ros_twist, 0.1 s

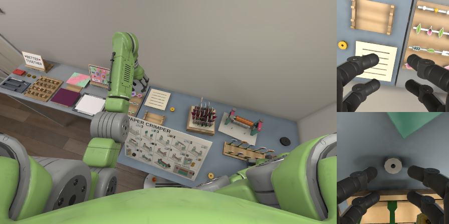R 182 -470 39, 7 -2 -100, 30 95 0, 36, tips 18 -26 147, 18 26 147, -18 26 147, -18 -26 147. L 559 158 265, 0 0 -100, 15 99 0, 34, tips 19 25 147, 18 -25 147, -18 -24 146, -18 25 147. Base. Head 0 62. Camera 97 -1 852, 47 0 -88, 0 -100 0

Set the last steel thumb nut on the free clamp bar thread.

right_twist: {linear: {x: 0.009, y: 0.007, z: -0.074}, angular: {x: 0.00, y: 0.00, z: 0.00}}
right_gripper: {position: 0.036}
right_thumb: {thumb_x: 0.000, thumb_y: 0.000, thumb_z: 0.000}
right_index: {index_x: 0.000, index_y: 0.000, index_z: 0.000}
right_middle: {middle_x: 0.000, middle_y: 0.000, middle_z: 0.000}
right_ring: {ring_x: 0.000, ring_y: 0.000, ring_z: 0.000}
left_twist: {linear: {x: 0.000, y: 0.000, z: 0.000}, angular: {x: 0.00, y: 0.00, z: 0.00}}
left_gripper: {position: 0.033}
left_thumb: {thumb_x: 0.000, thumb_y: 0.000, thumb_z: 0.000}
left_index: {index_x: 0.000, index_y: 0.000, index_z: 0.000}
left_middle: {middle_x: 0.000, middle_y: 0.000, middle_z: 0.000}
left_ring: {ring_x: 0.000, ring_y: 0.000, ring_z: 0.000}
cmd_vel: {linear: {x: 0.000, y: 0.000}, angular: {z: 0.00}}
head: {pan: 0.00, tilt: 0.00}
